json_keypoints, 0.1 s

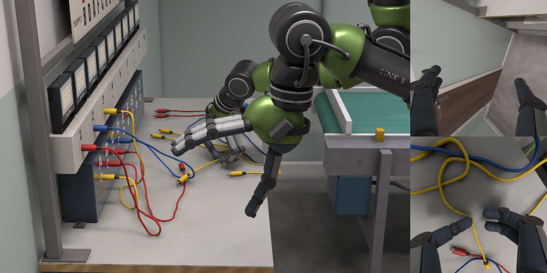R 397 -371 9, 1 6 -100, -74 67 3, 17, tips 0 -18 129, 12 15 130, -12 16 130. L 389 251 261, 71 7 -70, -70 -7 -71, 126, tips 0 75 145, 12 -74 147, -12 -74 147. Base. Camera 367 1064 645, 5 -93 -37, -100 -4 -2
{"right": {"points": [396.0, -378.3, 129.0, 411.0, -383.8, 8.6, 383.9, -359.1, 9.7], "thumb": [0.0, -18.3, 128.8], "index": [11.5, 14.7, 130.0], "middle": [-11.5, 16.3, 129.8]}, "left": {"points": [303.9, 242.7, 344.8, 338.1, 246.4, 208.6, 440.0, 256.4, 312.7], "thumb": [0.0, 75.2, 145.4], "index": [11.5, -74.0, 146.5], "middle": [-11.5, -74.0, 146.5]}, "base": [0.0, 0.0, 0.000]}

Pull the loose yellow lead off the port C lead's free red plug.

{"right": {"points": [405.2, -364.1, 143.8, 422.9, -371.9, 23.4, 390.0, -342.6, 24.7], "thumb": [0.0, -21.4, 129.0], "index": [11.5, 19.3, 130.6], "middle": [-11.5, 19.7, 130.8]}, "left": {"points": [303.8, 242.9, 344.8, 337.8, 246.5, 208.5, 439.9, 256.6, 312.6], "index": [11.5, -74.1, 146.5], "middle": [-11.5, -74.1, 146.5]}}
